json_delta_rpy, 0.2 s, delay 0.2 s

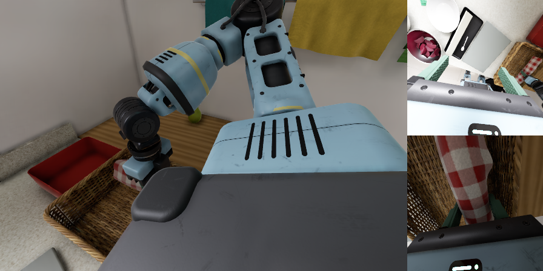R 320 -344 1004, -2 -8 -100, -15 -98 8, 56. L 484 123 1354, 0 0 -100, 0 -100 0, 110. Base. Head -72 36. Camera 109 -83 1391, 25 -77 -59, -95 -31 0

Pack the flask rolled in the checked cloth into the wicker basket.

{"right": {"position": {"x": -0.2, "y": -0.4, "z": -14.1}, "rotation": {"roll": -0.3, "pitch": 0.0, "yaw": 0.0}, "grip": 0.42}}
